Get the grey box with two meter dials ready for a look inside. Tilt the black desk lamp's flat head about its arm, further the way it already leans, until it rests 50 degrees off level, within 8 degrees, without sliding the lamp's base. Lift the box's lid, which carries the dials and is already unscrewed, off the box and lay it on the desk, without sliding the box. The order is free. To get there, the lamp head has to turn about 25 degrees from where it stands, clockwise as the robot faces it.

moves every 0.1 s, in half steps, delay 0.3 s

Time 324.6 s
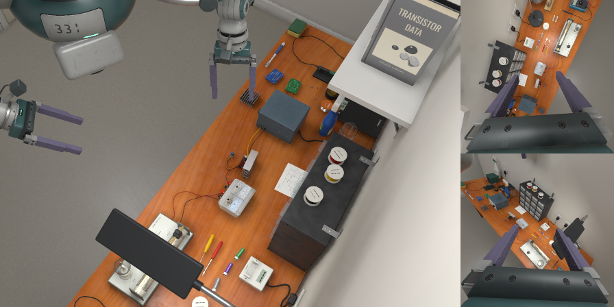C559 R434716383583556507517487402080e352707417 L522714414508596472401510508080e530674482

hold
R502500499502502499500
R508496494515510492500
R519492487537524482500
R530488478563540471500
R534486464587552461500e529522529
R531490447606562452500e533524537
R518500432622566447500e539524545
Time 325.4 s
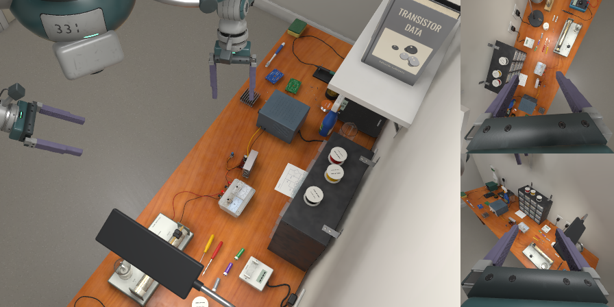C559 R435715381586551506509497400080e354708419 L522714414508596472401510508080e530674482

R505516422634568442500e545524551
R489536419635566440500e545520551
R476556426629562440500
R468568440615554445500
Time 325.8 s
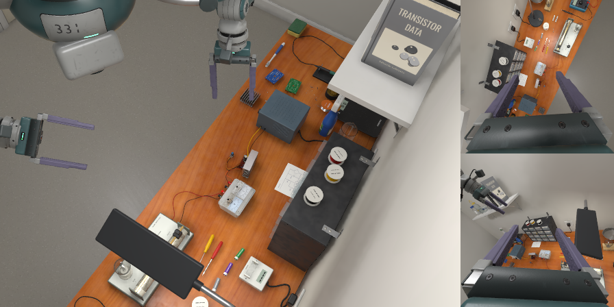C559 R441714372598520494482564425080e361713425 L522714414508596472401510508080e530674482

R469568457593544455500
R476552474564530469500
R485530487534518483500
hold
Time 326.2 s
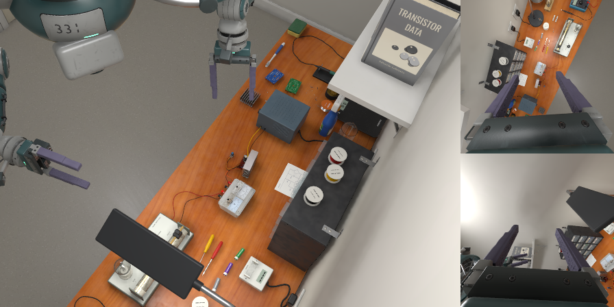C559 R437723357592500461504600508080e369716435 L522714414508596472401510508080e530674482

hold
R500500500500500500500
hold
hold
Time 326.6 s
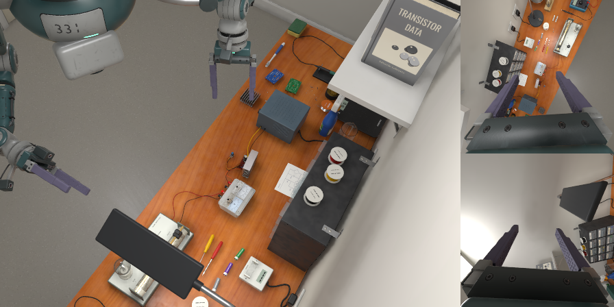C559 R434731354585500447522591536080e372717438 L522714414508596472401510508080e530674482

R502504501 L500506500
R502516501e500516500 L500516500e500516500
R500530500e498532499 L500530500e501532498
R500544500e498544499 L500542500e500544500
R500554500e502546499 L500552500e499546502
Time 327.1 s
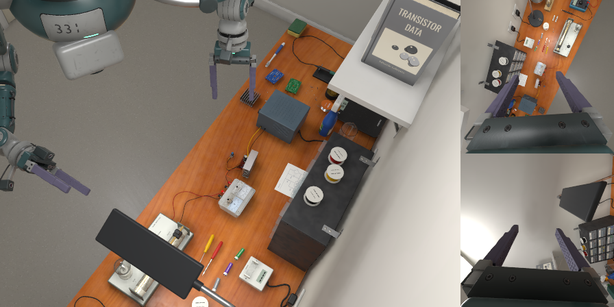C559 R434731354585500447522591536080e372717438 L522715414508596472401510508080e530674482

R500556500e505546497 L500556500e497548503
R500550500e502546499 L500552500e499548502
R500544500e498546499 L500546500e500546500
R500544500e498546499 L500544500e500546500
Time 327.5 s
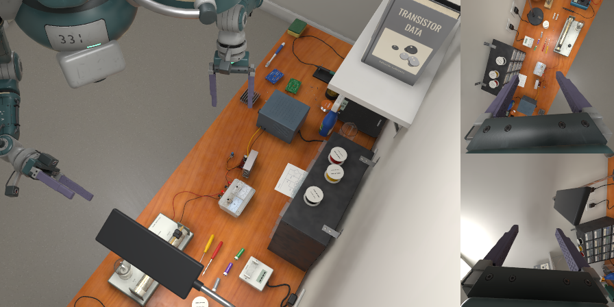C559 R434739354585500447522591536080e373724438 L522722414508596472401510508080e530682482

R500544500e500544500 L500544500e500544500
R500544500e500544500 L500544500e500544500
R500544500e500544500 L500544500e500544500
R500542500e498544499 L500542500e501544498
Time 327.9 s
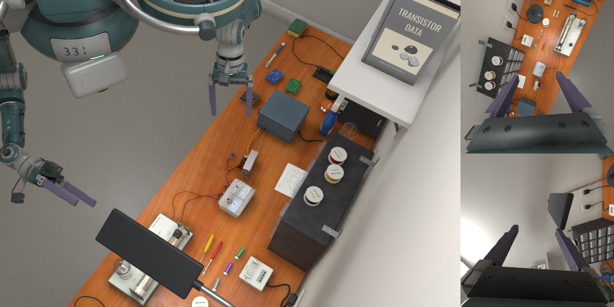C559 R434749354585500447522591536080e373733438 L522732414508596472401510508080e530691482

R500544500e500544500 L500544500e500544500
R500546500e500544500 L500544500e500544500
R500544500e500544500 L500542500e500544500
R500536500e498544501 L500536500e501542498
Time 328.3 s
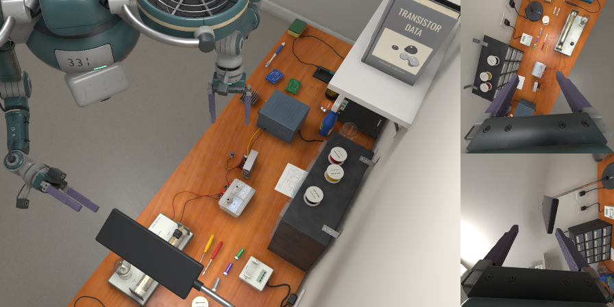C559 R434759354585500447522591536080e373742438 L522742414508596472401510508080e530700482

R500528500e495542503 L500528500e503538497
hold
R500504500 L500504500
hold
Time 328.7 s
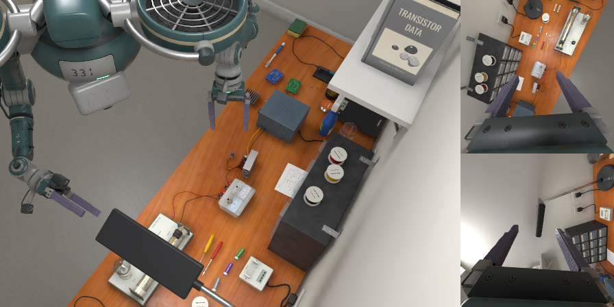C559 R434767354585500447522591536080e373751438 L522750414508596472401510508080e530709482

hold
hold
R518500489500500500460
R535502479500500500460
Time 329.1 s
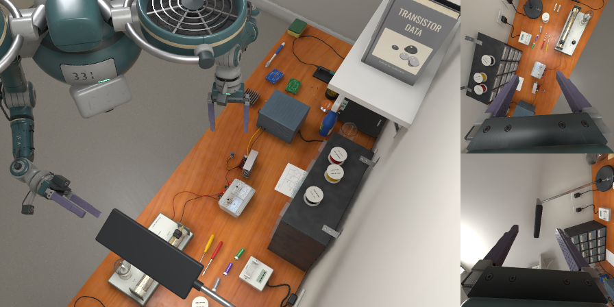C559 R434768354585500447522591536080e372754438 L522751414508596472401510508080e530712482

R553502468500500500460
R561502464499500502460
R563500463499500502466
R561500464
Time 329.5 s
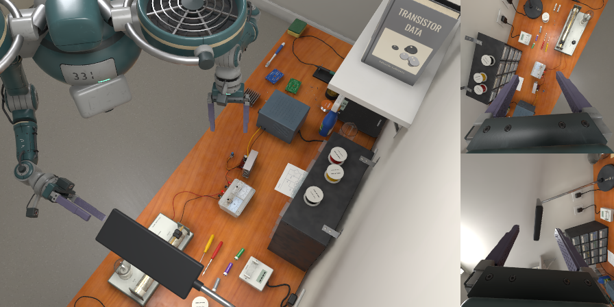C559 R438768351585500447522591536072e374754436 L522751414508596472401510508080e530712482

R551500469
R535500479
R518502489
hold
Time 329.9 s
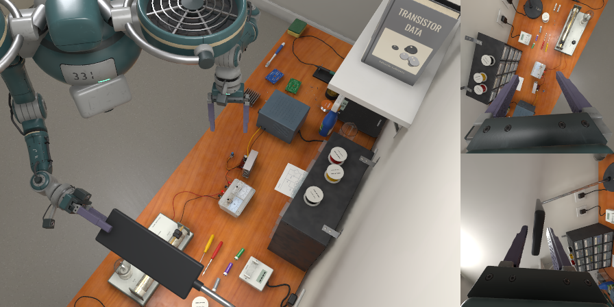C559 R451768344585500447522591535036e382754427 L522751414508596472401510508080e530712482

hold
R500500500
hold
R500500500500500500467
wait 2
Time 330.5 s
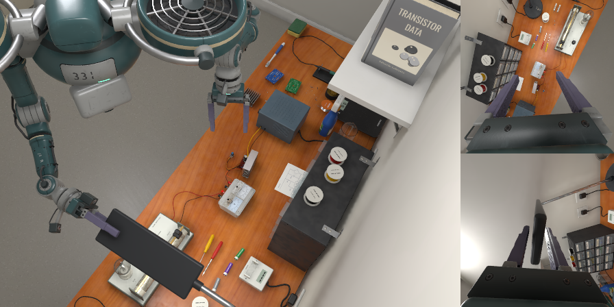C559 R454768342585500447522591535034e385753424 L522751414508596472401510508080e530712482

hold
hold
hold
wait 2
R500500500502500499500
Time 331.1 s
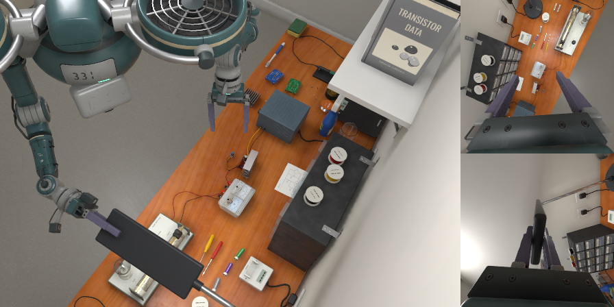C559 R454768342585500447522591535018e385753424 L522751414508596472401510508080e530712482

R500500500510500495500
R500500500518500489500
R500500500523500486500
R500500500528500483500
R500500500530500482500
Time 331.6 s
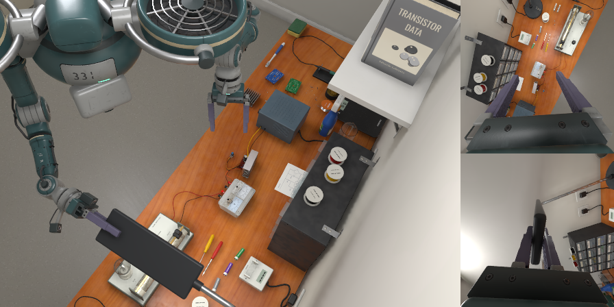C559 R454768342585500447523590537018e385753424 L522751414508596472401510508080e530712482

R500500500530500482500
R500500500529500481500
R500500500525500485500
R500500500523500486500
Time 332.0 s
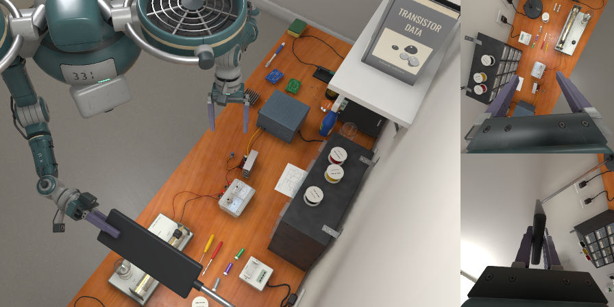C559 R454768342585500447533578553018e385753424 L522751414508596472401510508080e530712482

R500500500517500491500
R500500500510500495500
hold
hold
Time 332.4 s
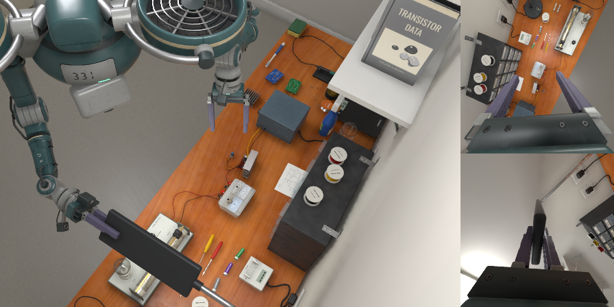C559 R454768342585500447540565564018e384753423 L522751414508596472401510508080e530712482

R500502500500500500530
hold
hold
hold
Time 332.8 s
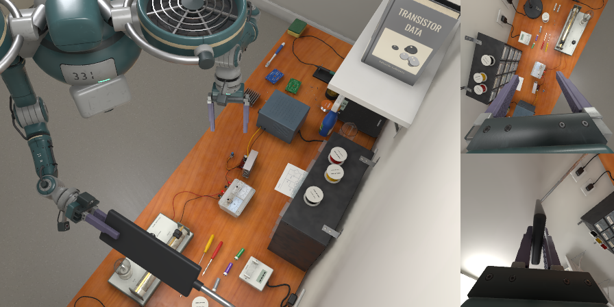C559 R454768342585500447541563566018e384753423 L522751414508596472401510508080e530712482

R500500500
hold
hold
hold
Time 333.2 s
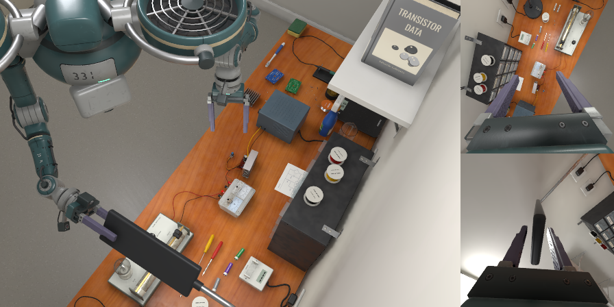C559 R454768342585500447541563566046e384753423 L522751414508596472401510508080e530712482

R494500505 L504508501498502501500
R484500510e493504515 L510522503493508504500
R470500518e484506525 L519538508487514509500
R459500525 L526554512480520511500
R451500531 L531566515478524512500
